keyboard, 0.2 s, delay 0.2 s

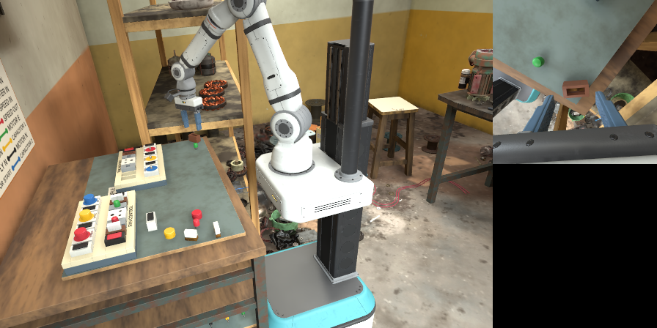R -255 484 1263, 1 100 0, -81 1 58, 60. Base. Camera 566, -3 47 88, 100 7 0

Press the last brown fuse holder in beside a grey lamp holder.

> f13 w1
